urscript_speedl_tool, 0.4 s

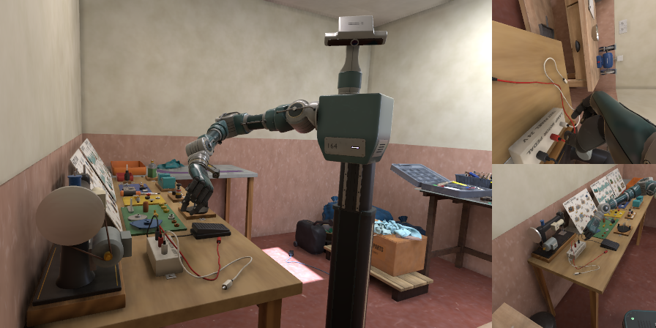R -158 243 869, -45 78 -43, 71 2 -70, 14, tips 15 26 124, 15 68 125, 6 43 74, -10 40 66, -21 39 59. Base. Camera 1203, 1 12 99, 100 -4 0

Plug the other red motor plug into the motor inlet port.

speedl(in_tool([0.035, -0.008, -0.084, -0.25, 0.87, -0.50]), a=5)
rq_move(219)
set_thumb([0.000, 0.000, 0.000])
set_index([0.000, 0.000, 0.000])
set_middle([0.000, 0.000, 0.000])
set_ring([0.000, 0.000, 0.000])
set_little([0.000, 0.000, 0.000])
set_base([0.000, 0.000, 0.000])
